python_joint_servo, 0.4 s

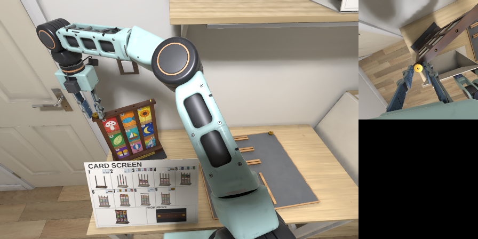R joints -16 58 64 58 -49 88 -107, 490 424 375, -1 1 -100, -13 -99 -1, 34. Torso joints 442. Base. Camera 0 130 830, 69 -4 -72, -5 -100 0
arm.servo_j([-0.271, 1.009, 1.118, 1.021, -0.857, 1.530, -1.862])
arm.gripper.move(0.034)
torso.move(0.442)
base.move(0.000, 0.000, 0.000)

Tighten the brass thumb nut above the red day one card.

arm.servo_j([-0.251, 1.061, 1.225, 1.008, -0.949, 1.581, -2.729])
